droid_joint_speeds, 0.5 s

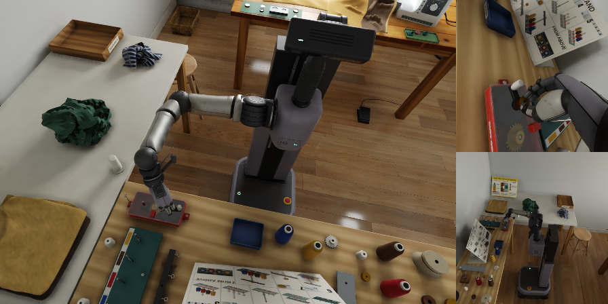R joints 115 95 74 95 -69 -69 -39, 434 -407 843, 0 0 -100, 81 58 0, 11, tips 13 30 103, 20 52 104, 6 54 104, -9 35 49. Torso joints 610. Base. Camera 761 -202 1728, -55 -3 -83, -14 99 6

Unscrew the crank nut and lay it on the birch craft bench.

[0.01, 0.00, 0.00, -0.01, 0.00, 0.00, -0.01, 1.00, 0.000, 0.000, 0.000, 0.000, 0.000, 0.000, 0.000, 0.000, 0.000, 0.000, 0.002, -0.003, 0.000, 0.000, 0.000, 0.000]
